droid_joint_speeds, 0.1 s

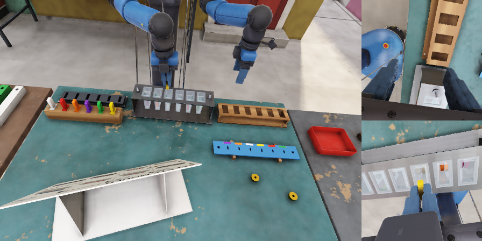R joints -36 11 91 5 -98 38, 423 56 166, 0 11 -99, -2 -99 -11, 8. L joints 23 -5 115 0 -110 -115, 372 343 195, 0 1 -100, 100 -3 0, 72. Torso joints 845. Base. Camera 1032 87 692, -62 4 -78, -3 100 8

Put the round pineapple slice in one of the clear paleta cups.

[-0.24, 0.25, -0.33, -0.02, 0.11, 0.22, 0.92, 0.00, 0.00, 0.01, 0.00, 0.00, 0.00, 0.23, 0.000, 0.000, 0.000, 0.00]
